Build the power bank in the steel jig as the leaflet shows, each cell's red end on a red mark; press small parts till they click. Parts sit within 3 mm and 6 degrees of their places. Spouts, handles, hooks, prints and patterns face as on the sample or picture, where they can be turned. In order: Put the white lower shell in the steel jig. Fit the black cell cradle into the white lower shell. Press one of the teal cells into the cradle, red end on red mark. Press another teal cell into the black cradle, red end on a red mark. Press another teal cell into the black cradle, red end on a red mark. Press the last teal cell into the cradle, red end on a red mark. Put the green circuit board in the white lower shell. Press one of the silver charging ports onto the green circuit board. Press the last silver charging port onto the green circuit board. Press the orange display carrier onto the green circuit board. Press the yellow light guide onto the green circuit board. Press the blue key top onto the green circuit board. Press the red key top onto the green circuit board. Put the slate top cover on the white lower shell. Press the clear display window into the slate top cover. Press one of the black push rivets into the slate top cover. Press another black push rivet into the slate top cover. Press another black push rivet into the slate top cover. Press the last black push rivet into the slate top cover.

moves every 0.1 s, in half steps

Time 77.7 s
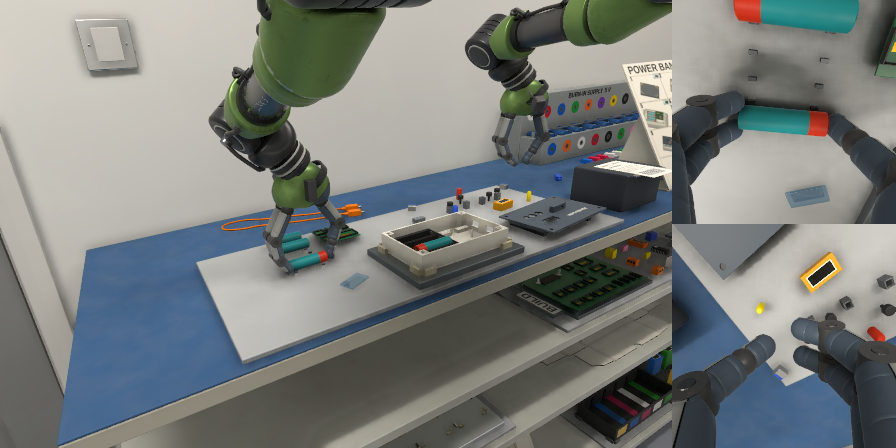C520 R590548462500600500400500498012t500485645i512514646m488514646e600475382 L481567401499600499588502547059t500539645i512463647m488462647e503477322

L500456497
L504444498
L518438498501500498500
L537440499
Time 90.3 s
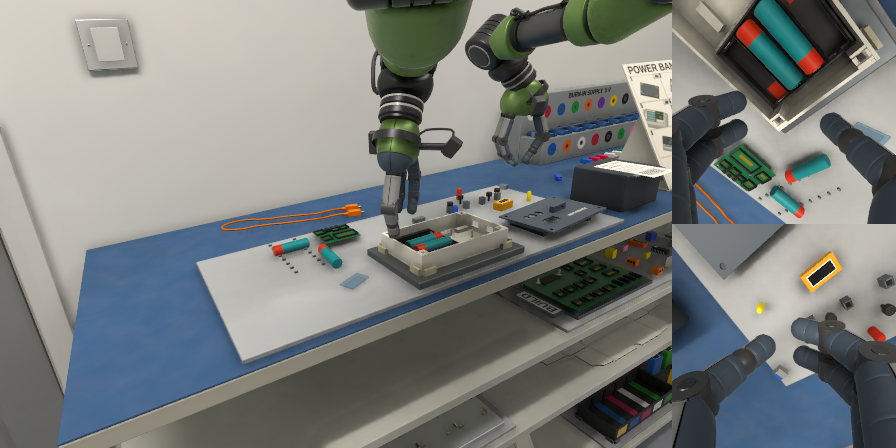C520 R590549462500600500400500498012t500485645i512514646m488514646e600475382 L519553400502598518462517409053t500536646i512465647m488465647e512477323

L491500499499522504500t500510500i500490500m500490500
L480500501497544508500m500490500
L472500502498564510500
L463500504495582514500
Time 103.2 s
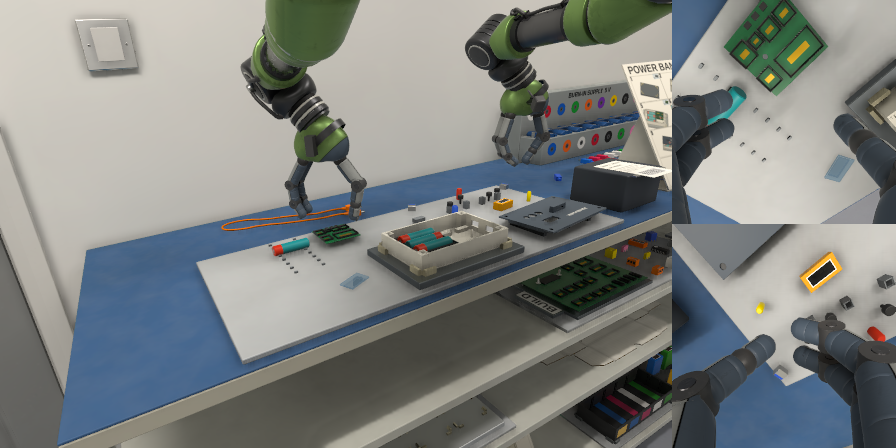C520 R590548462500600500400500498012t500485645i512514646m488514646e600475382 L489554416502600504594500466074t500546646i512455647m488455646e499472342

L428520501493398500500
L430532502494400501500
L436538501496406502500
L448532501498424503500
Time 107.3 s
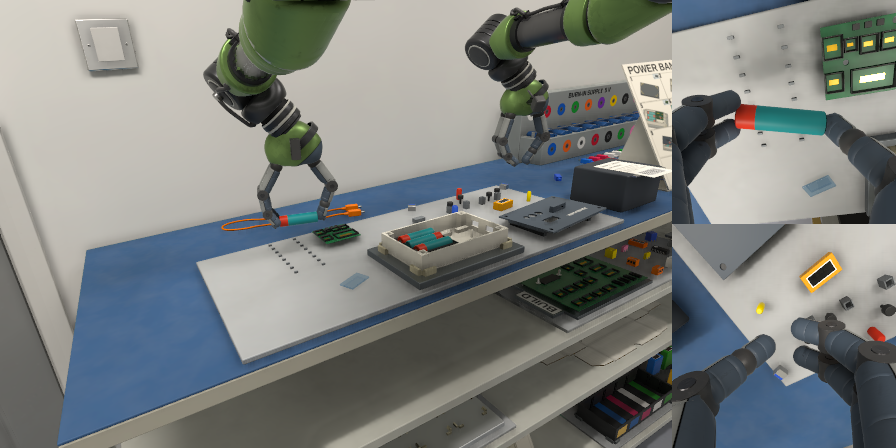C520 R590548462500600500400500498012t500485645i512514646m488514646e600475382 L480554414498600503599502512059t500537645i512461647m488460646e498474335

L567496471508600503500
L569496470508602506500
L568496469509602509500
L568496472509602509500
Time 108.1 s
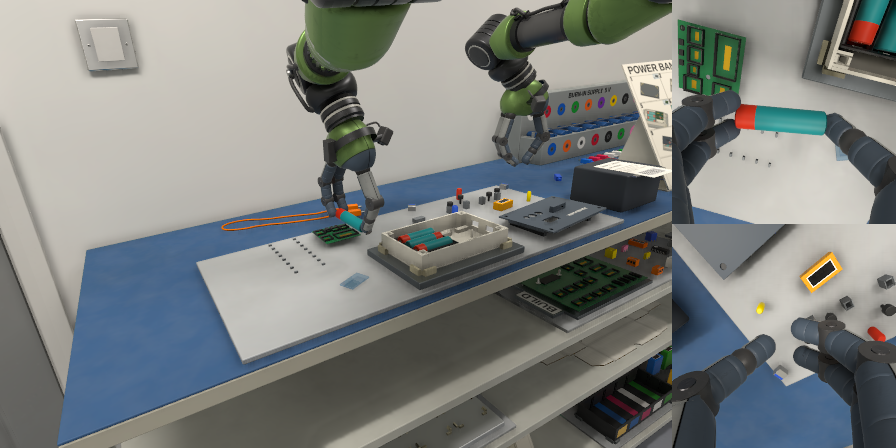C520 R590549462500600500400500498012t500485645i512514646m488514646e600475382 L500554406498599515556513418059t500537645i512461647m488460646e506476329

L568496469510602514500
L567496471510602514500
L567496471507602515500
L567496471502602514500
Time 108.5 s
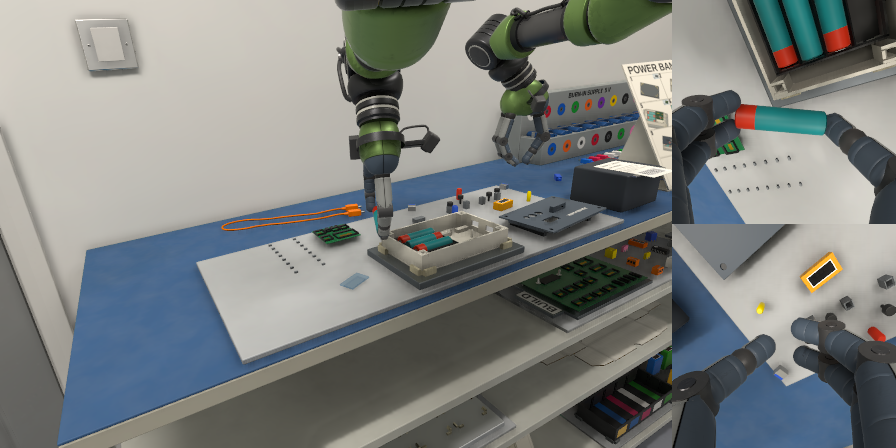C520 R590548462500600500400500498012t500485645i512514646m488514646e600475382 L511553401501598521501521402059t500537645i512461647m488460646e510477322

L568498472497600515500
L568498472492600514500
L567498474488600514500
L564502474484598513500
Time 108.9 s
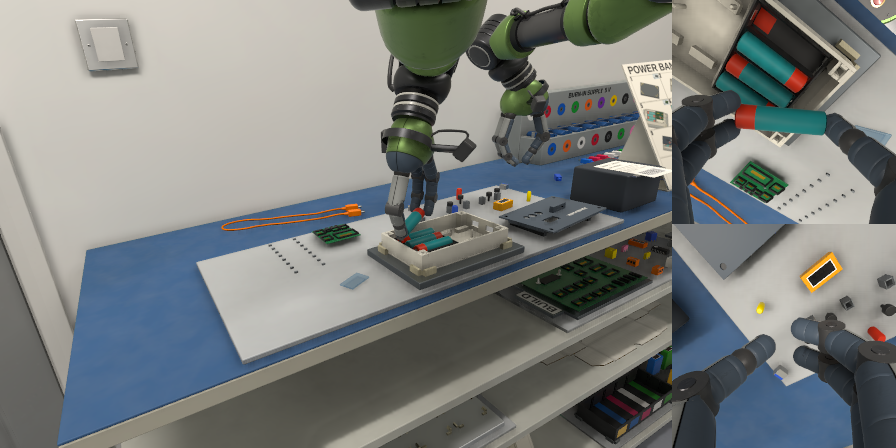C520 R590549462500600500400500498012t500485645i512514646m488514646e600475382 L524553397504599515440514421059t500537645i512461647m488460646e512477320

L560510476479592512500
L550518481479574510500
L536520486481554506500
L520516492488530504500
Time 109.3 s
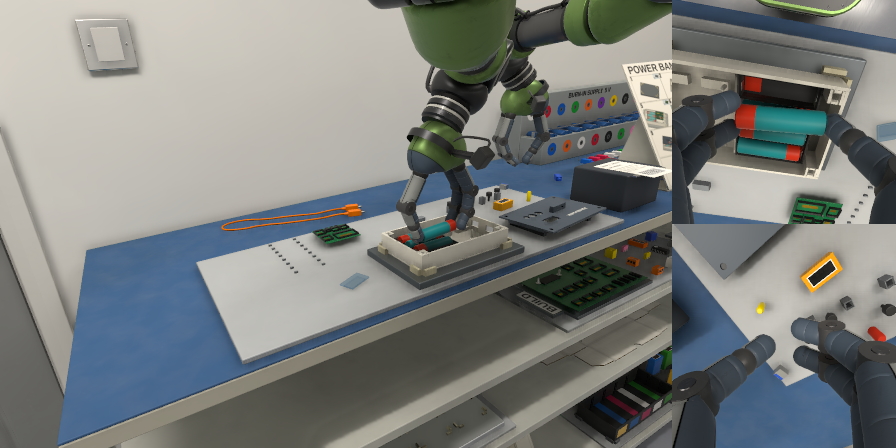C520 R590549462500600500400500498012t500485645i512514646m488514646e600475382 L532556394502600502413503451059t500537645i512461647m488460646e515477323

L508508496494514501500
hold
hold
hold
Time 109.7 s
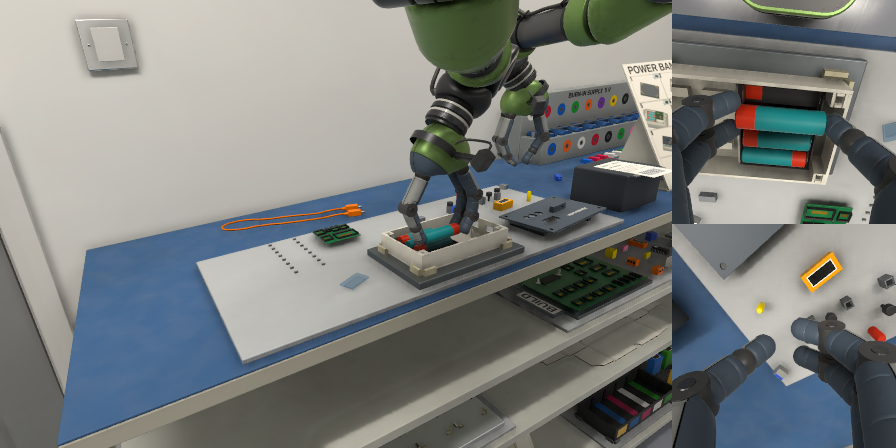C520 R590549462500600500400500498012t500485645i512514646m488514646e600475382 L532557393502600501411502454059t500537645i512461647m488460646e516477324

hold
L501506498
L501516498500502500500
L501524498
L500526497
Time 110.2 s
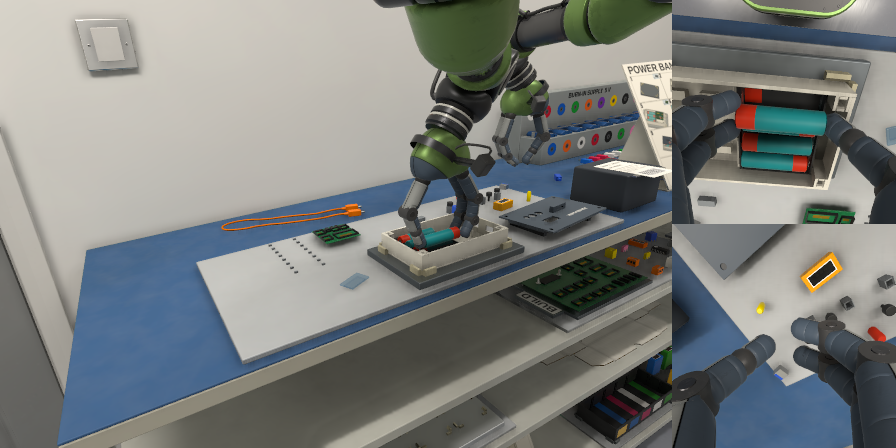C520 R590549462500600500400500498012t500485645i512514646m488514646e600475382 L532559393502600501411502454059t500537645i512461647m488460646e516477325

L500520497
hold
hold
hold
Lt500493500i500505500m500506500
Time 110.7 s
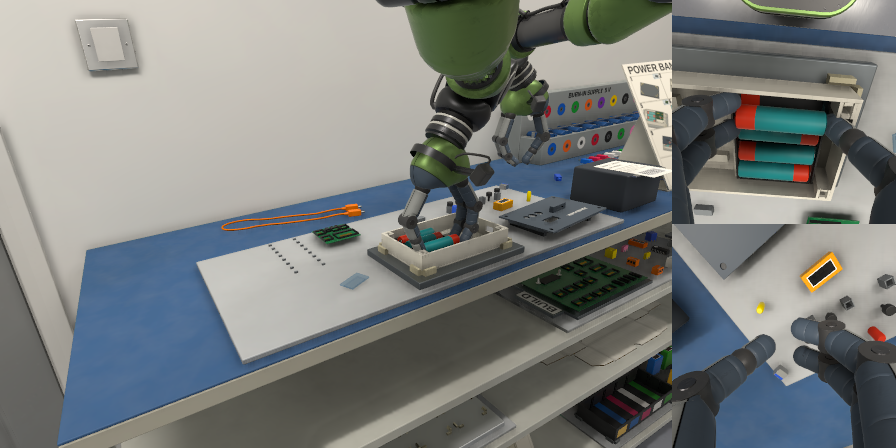C520 R590549462500600500400500498012t500485645i512514646m488514646e600475382 L532561393502600501411502455059t500537645i512461646m488460646e516476325

Lt500498500i500502500m500502500
Lt500501500i500499500m500499500
Lt500502500i500498500m500498500
Lt500503500i500498500m500498500
hold
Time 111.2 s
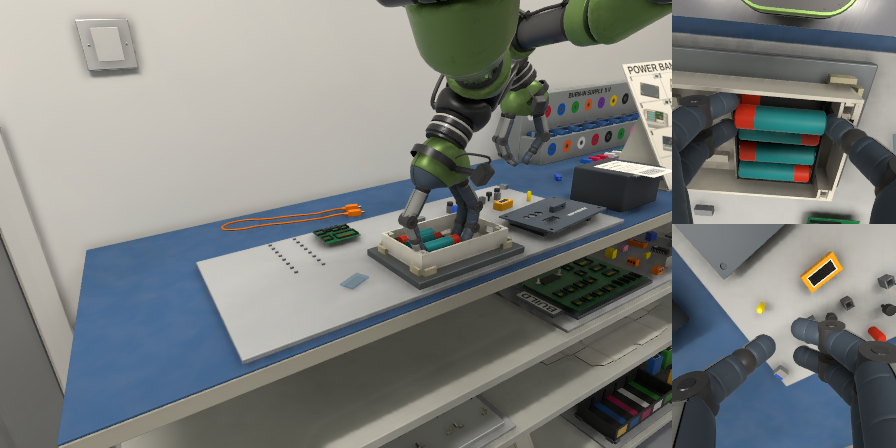C520 R590549462500600500400500498012t500485645i512514646m488514646e600475382 L533561393502600501411502455063t500538645i512459647m488458647e516476325

L500498497i500499500m500499500
L500486497i500499500
L500474497t500503500m500501500
L503466500501500498500m500502500
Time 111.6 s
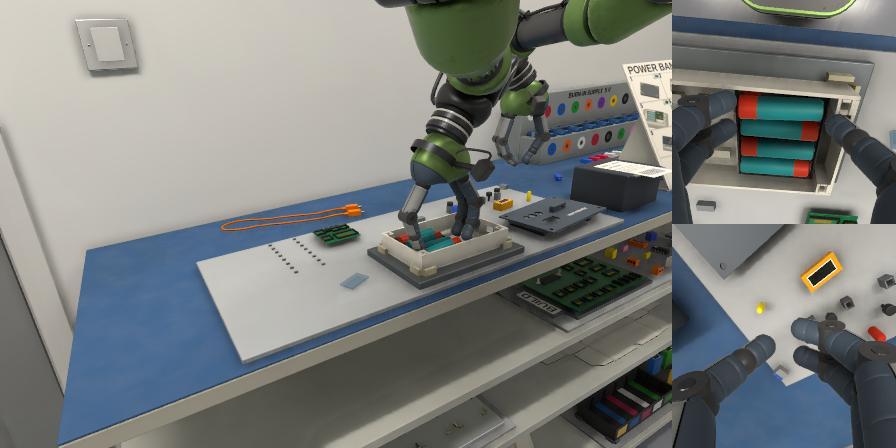C520 R590549462500600500400500498012t500485645i512514646m488514646e600475382 L532559393502600501411502455065t500540645i512458647m488457647e516476325

L512466504502500497500i500501500
L535476512506500492500t500502500
L554488521506500487500
L557500523508498486500t500501500
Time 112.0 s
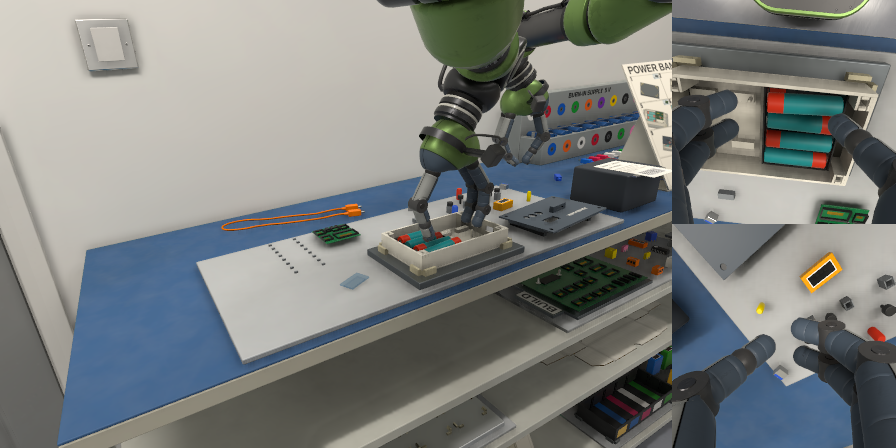C520 R590548462500600500400500498012t500485645i512514646m488514646e600475382 L537556395505600503411506455066t500542645i512459647m488459647e517476325

L545506519506498487500
L528512509
L513516502
L504520498
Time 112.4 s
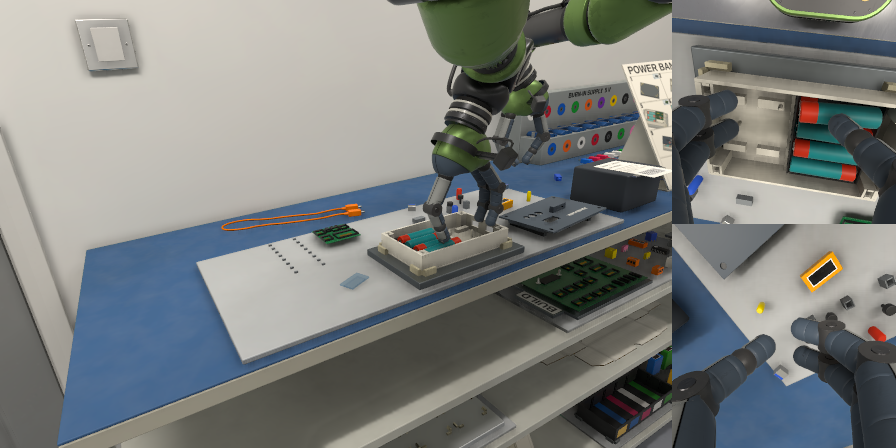C520 R590549462500600500400500498012t500485645i512514646m488514646e600475382 L543557398511599506412512454066t500542645i512459647m488459647e518476327

L500518497
L498516499
hold
Lt500501501
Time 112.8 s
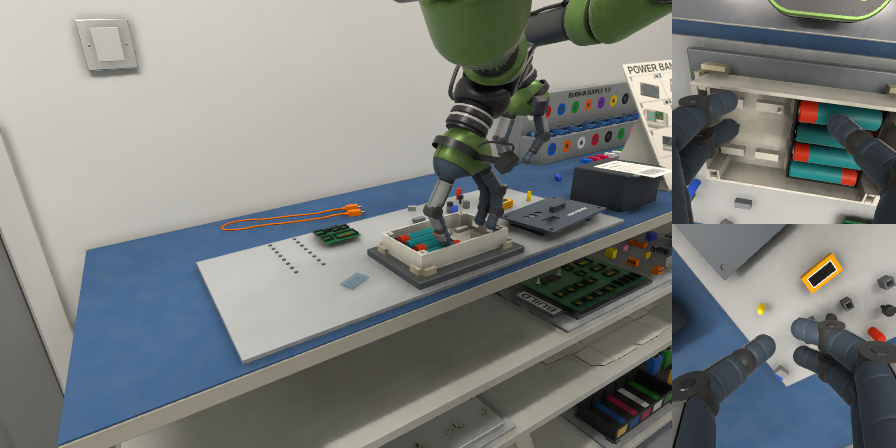C520 R590548462500600500400500498012t500485645i512514646m488514646e600475382 L543559398510599505412511454065t500541645i512459647m488459647e519476328

L498510499
hold
hold
L497496498
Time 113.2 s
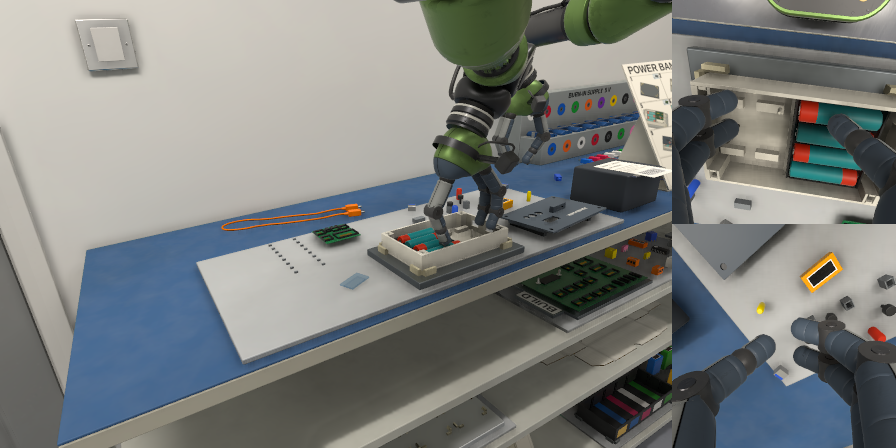C520 R590549462500600500400500498012t500485645i512514646m488514646e600475382 L543559398509599505412511454066t500541645i512459647m488459647e519476329

L496482499502504497500t500496501i500504500m500504500
L484472506503514500500t500489501i500512500m500512500
L470466515503528502500t500496500i500503500m500503500
L445474530504550505500t500496499i500503500m500503500
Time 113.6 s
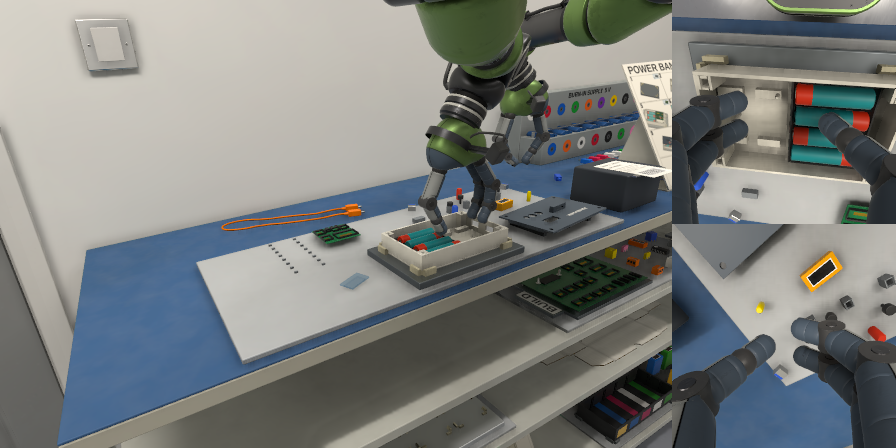C520 R590549462500600500400500498012t500485645i512514646m488514646e600475382 L541555399510599505409511460052t500535646i512466647m488466647e518476327

L423486544505570506500t500496500i500503500m500503500
L405494553504586508500t500495500i500505500m500505500
L395498559505594511500i500505500m500505500
L390498562505598511500t500497500i500502500m500502500
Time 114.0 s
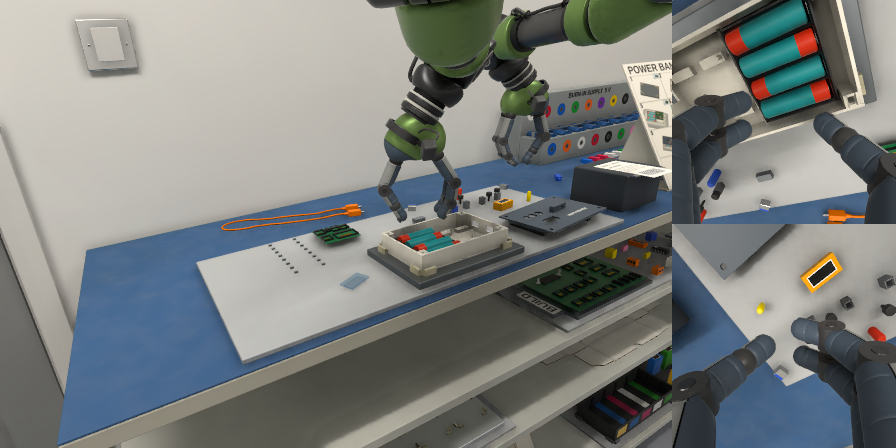C520 R590548462500600500400500498012t500485645i512514646m488514646e600475382 L526554408508600503401508508044t500531646i512469647m488469647e515477325

L389500564504600512500t500494499i500505499m500505499
L388500563505602511500t500499500i500502500m500501500
L390502562505602511500t500501500m500501500
L393512559503598510500
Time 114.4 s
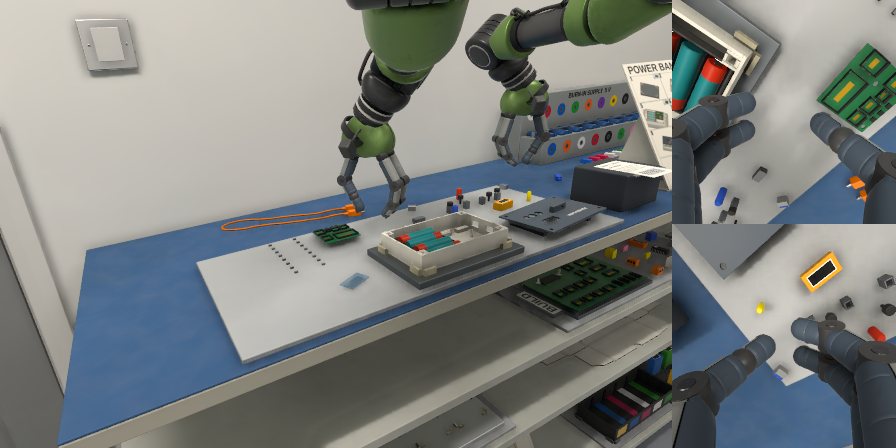C520 R590548462500600500400500498012t500485645i512514646m488514646e600475382 L508554419504600500421503561040t500529645i512471647m488471647e512477324

L401522558501590508500t500502500
L419530546503572507500
L442530535502552504500
L466520518502530504500
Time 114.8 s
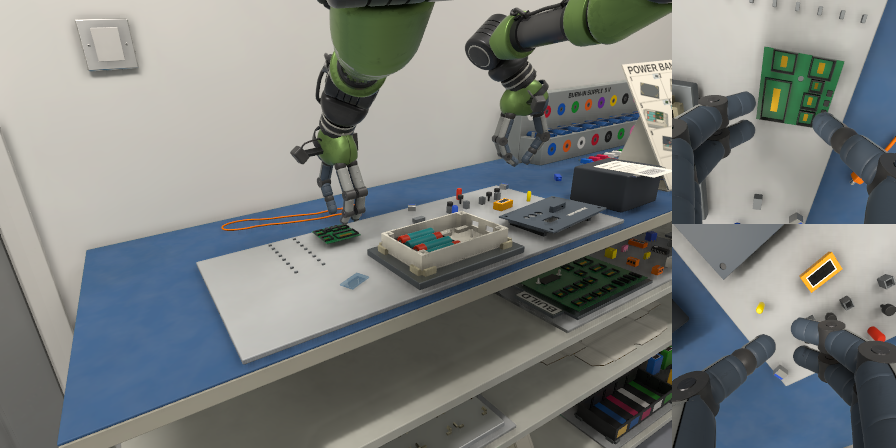C520 R590549462500600500400500498012t500485645i512514646m488514646e600475382 L495559426501600499451501587042t500530645i512471647m488471647e509476329

L485510507
hold
hold
hold
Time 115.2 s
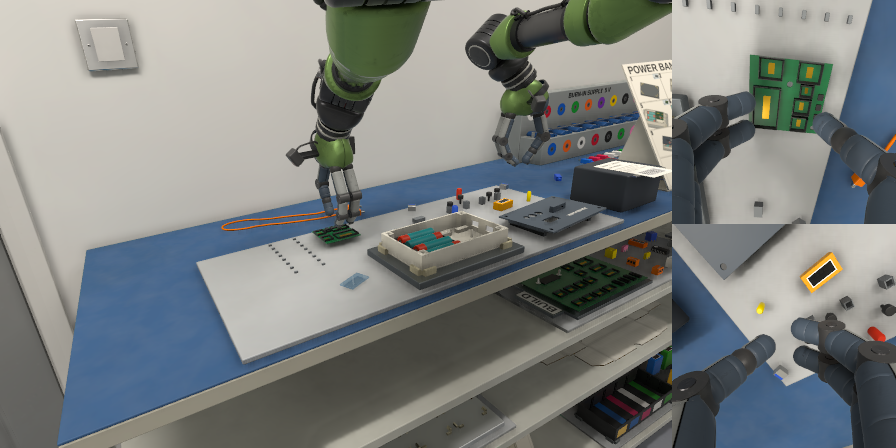C520 R590548462500600500400500498012t500485645i512514646m488514646e600475382 L494560427500600500454500589042t500530645i512471647m488471647e508476330

hold
L501508498501502498500
L501518498500504497500
L502530497
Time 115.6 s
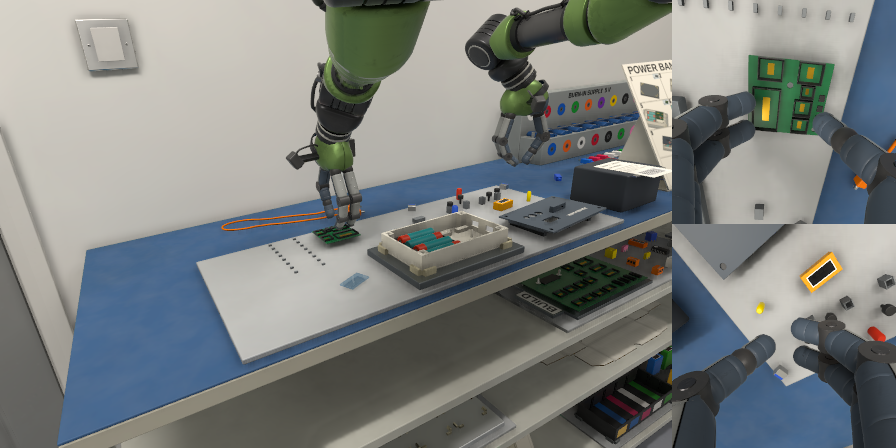C520 R590549462500600500400500498012t500485645i512514646m488514646e600475382 L494561427501600500455501589042t500530645i512471647m488471647e508476330

L502532497
L502524497
L501512498
hold
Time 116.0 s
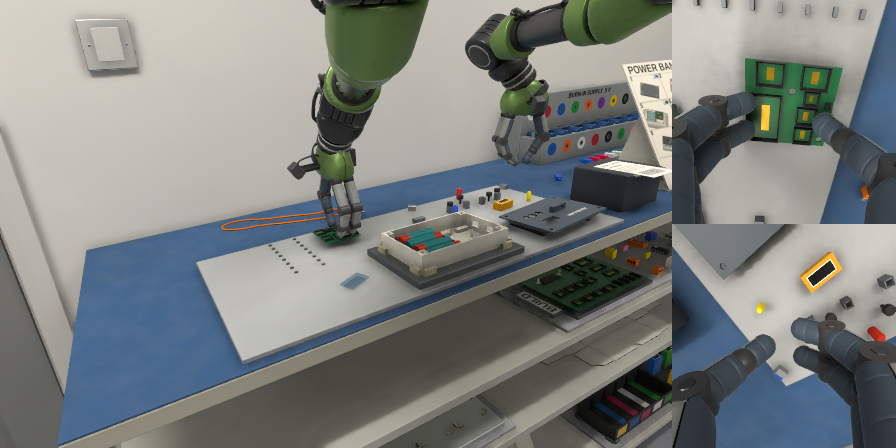C520 R590548462500600500400500498012t500485645i512514646m488514646e600475382 L494565427501600499456501590041t500530645i512471647m488471647e508475332

Lt500496500i500504500m500504500
Li500505500m500505500
Lt500495500i500505500m500505500
Lt500495500i500505500m500501500
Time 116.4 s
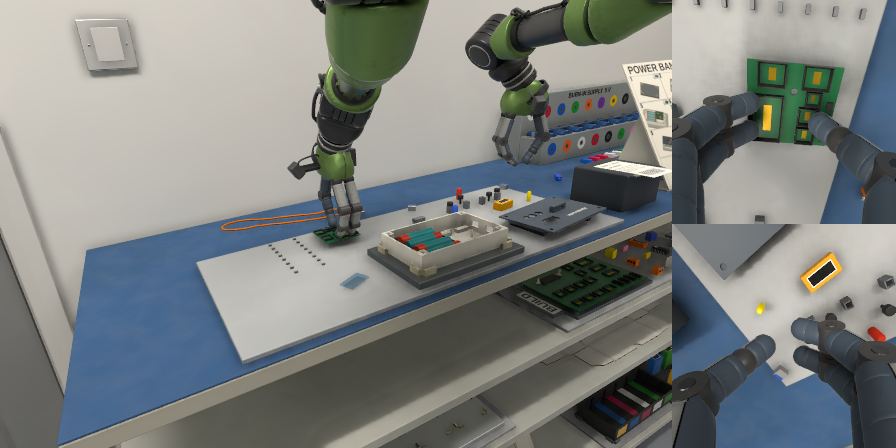C520 R590548462500600500400500498012t500485645i512514646m488514646e600475382 L494565427501600499456501590034t500526645i512474647m488474647e508475332

Li500499500m500499500
Lt500499500i500501500m500501500
Lt500496499i500505499m500505499
Lt500492497i500508498m500508498
Lt500490497i500510498m500510498
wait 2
R500498500503510500500 L500488497
R500500503504524501500 L500472497
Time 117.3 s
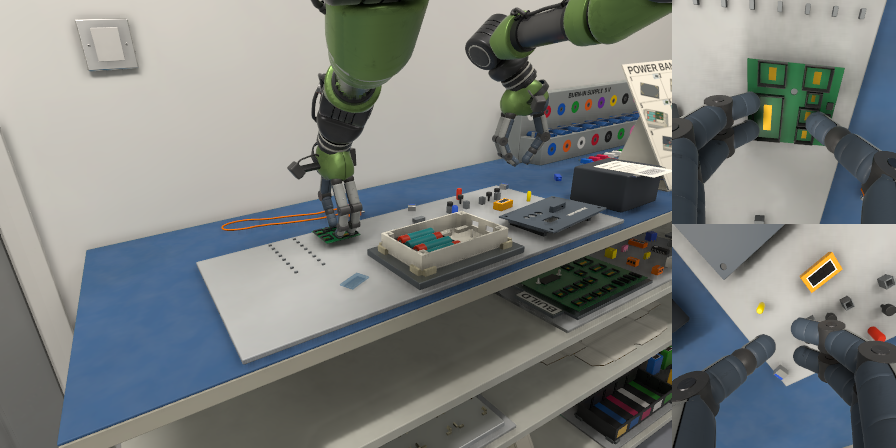C520 R590549462500600500400500499012t500485645i512514646m488514646e600475382 L494565427501600499456501590033t500525645i512474647m488474647e508475332

R500500507509548504500 L500450497
R500500510513570506500 L502438497500496500500
R502500511514590508500 L511436495500482500500
R502500514513598509500 L520444492500466500500
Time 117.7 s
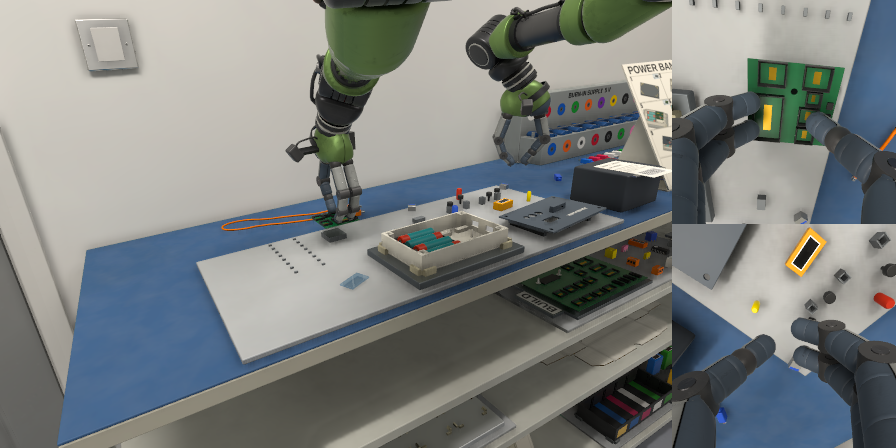C520 R590549464499600507405497532012t500485645i512514646m488514646e600474385 L495556427501600499453501588033t500525645i512474647m488474647e508476329

R501500516512602511500 L535462488499440502500
R503502517511602512500 L546482483499420502500
R503500517510604514500 L554492482500404503500
R503500517506604516500 L557498479502398501500
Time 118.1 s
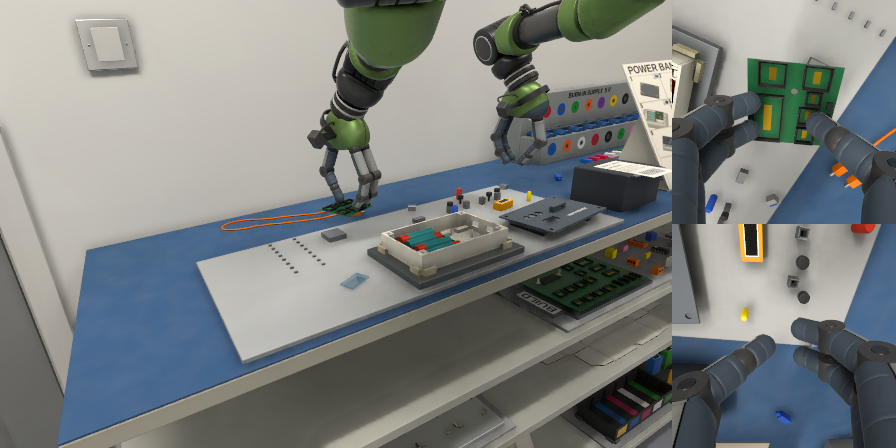C520 R590549467498599514439488578012t500485645i512514646m488514646e600472391 L501552425501600499423501564033t500525645i512474647m488474647e511476330

R502500518503604517500 L558496480504396501500
R502500518499602516500 L557498479506396499500
R502500518497602515500 L558498480508396499500
R500500517495602514500 L557498479507396497500
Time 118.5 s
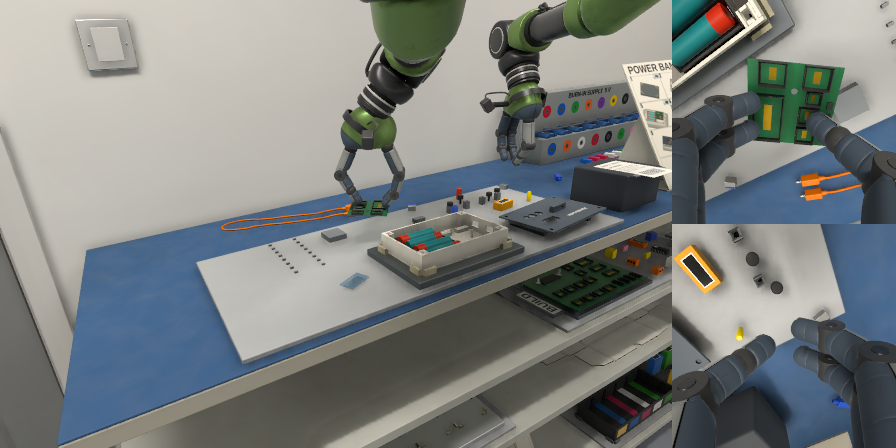C520 R590550470498599516486484598012t500485645i512514646m488514646e602471396 L510552422501600502402500518033t500525645i512475647m488475647e514474335

R500500517492604514500 L557498479508396496500
R500500517489604512500 L557498479507396493500
R500500517488604511500 L558498477509396491500
R500500517485604507500 L556498476508396489500
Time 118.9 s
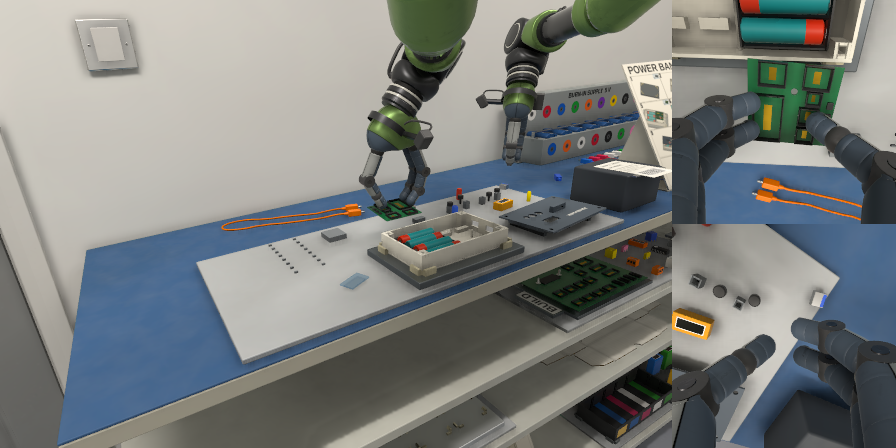C520 R590550474500599511550490586012t500485645i512514646m488514646e605469399 L520552419500600508411504454033t500525645i512475647m488475647e517472341

R502500518487604505500 L555498477508396486500
R500500517485604504500 L555498477506396485500
R500500517488604504500 L555498477504396483500
R500500517490604500500 L557498479501396484500
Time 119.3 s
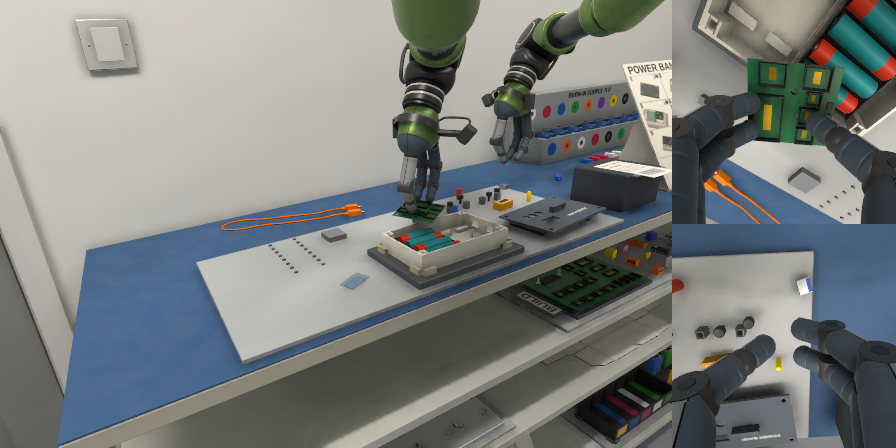C520 R590551477502600502590497544012t500485645i512514646m488514646e607469400 L530552415502599513453512413033t500525645i512475647m488475647e518472342

R500502517494604498500 L557498479496396485500
R501504516497604498500 L557500479492398487500
R499516516500604497500 L555506480487400491500
R500528514501604498500 L551512482485406494500
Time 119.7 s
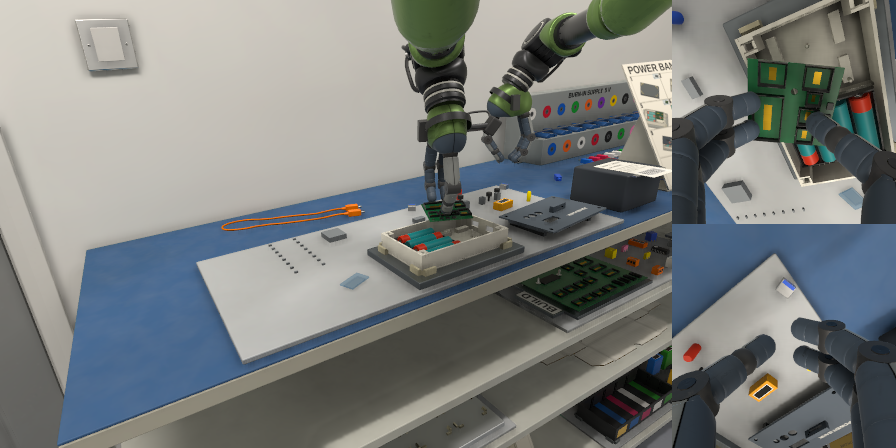C520 R591552480503600497599497486012t500485645i512514646m488514646e608471396 L539552412501599511509511401033t500525645i512475647m488475647e518472342

R499534516502604497500 L542518485482424497500
R500532517502602497500 L530520489484444499500
R500522517505600496500 L517516493488468499500
R499510516505594496500
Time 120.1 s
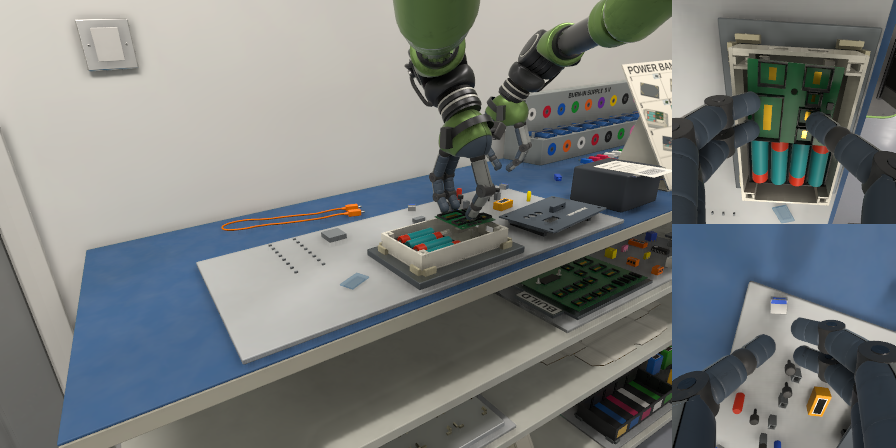C520 R591557483503600496579495439012t500485645i512514646m488514646e606472392 L545555410499600502543503410033t500525645i512475647m488475647e519470345

R498502510505576496500
R497498508504554498500
R498498503503532500500
hold
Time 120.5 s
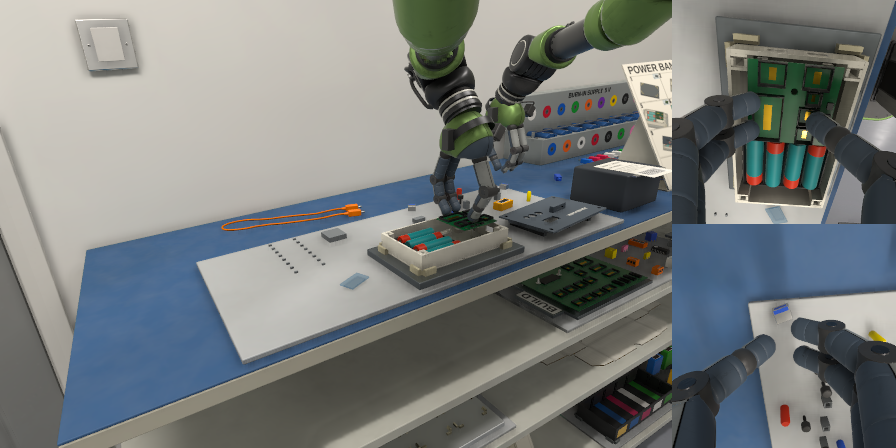C520 R591558485503600496546495411012t500485645i512514646m488514646e605473390 L545555410499600501546501411033t500525645i512475647m488475647e519470346

hold
hold
hold
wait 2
R499498494
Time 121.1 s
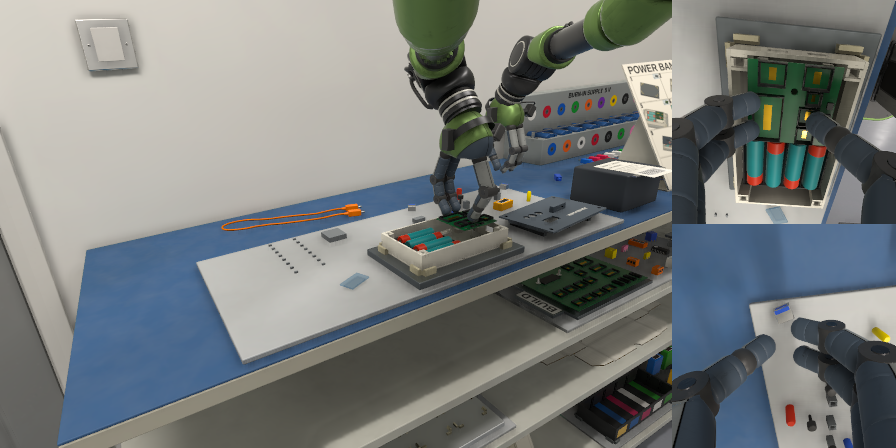C520 R591558485503600497544496410012t500485645i512514646m488514646e605473390 L545555410499600501546501411033t500525645i512475647m488475647e519470346

hold
R499498494
hold
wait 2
L498502496502500501500
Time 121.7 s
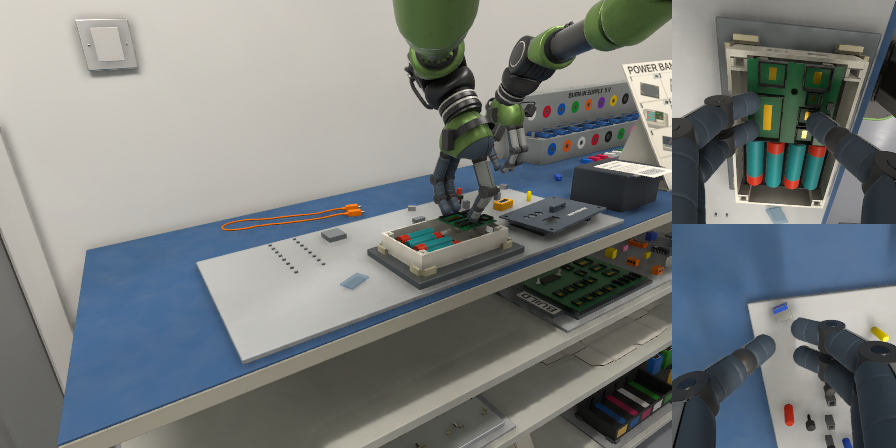C520 R591558485503600497544496410012t500485645i512514646m488514646e605473389 L545556410499600501546501411033t500525645i512475647m488475647e519470346

L499506494
L499510494
L499512494502500501500
L500512497
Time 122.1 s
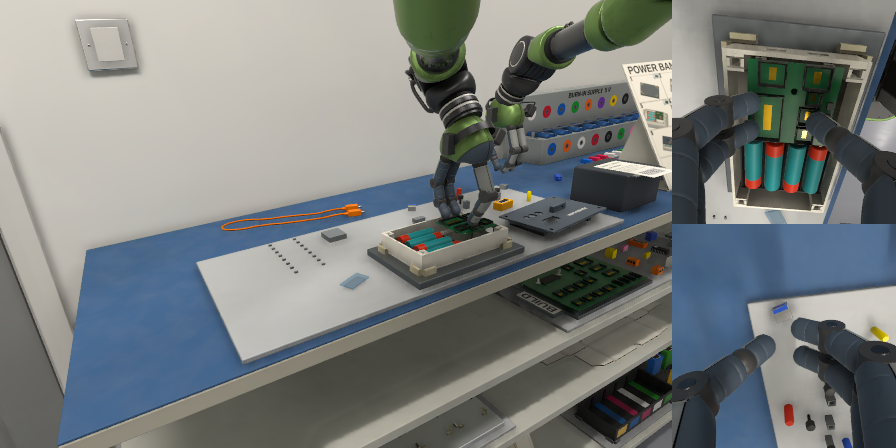C520 R591558485503600497544496410012t500485645i512514646m488514646e605473389 L545557410499600502546502411033t500525645i512475647m488475647e519470346

L500512497
L500512497
L500514497
L500514497
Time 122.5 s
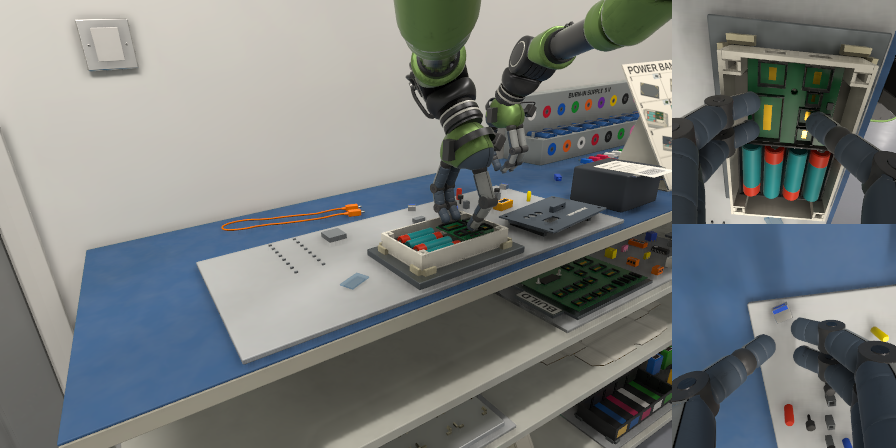C520 R591558485503600497544496410012t500485645i512514646m488514646e605473389 L545560410498600502546502411033t500525645i512475647m488475647e519470347

L500512497
L500512497
L498510499
hold
